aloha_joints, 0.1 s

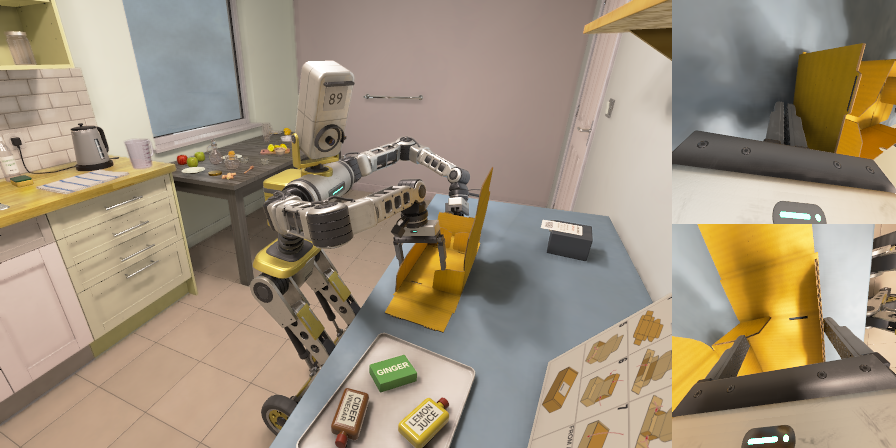R joints 108 38 -97 114 -87 86 -12, 420 -121 922, 22 -1 -98, -97 4 -22, 104. L joints 109 63 -116 101 119 -54 20, 474 223 869, 19 -51 -84, -16 -86 49, 4. Torso joints 299. Base. Camera 584 -982 1434, -40 82 -42, 90 43 -2
[1.894, 1.092, -2.022, 1.761, 2.079, -0.936, 0.350, 0.03, 1.886, 0.670, -1.691, 1.992, -1.525, 1.496, -0.214, 0.95, 0.299, 0.000, 0.000, 0.000]

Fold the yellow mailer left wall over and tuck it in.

[1.876, 1.069, -1.985, 1.759, 2.128, -0.920, 0.342, 0.06, 1.847, 0.661, -1.706, 1.934, -1.499, 1.486, -0.268, 0.96, 0.298, 0.000, 0.000, 0.001]
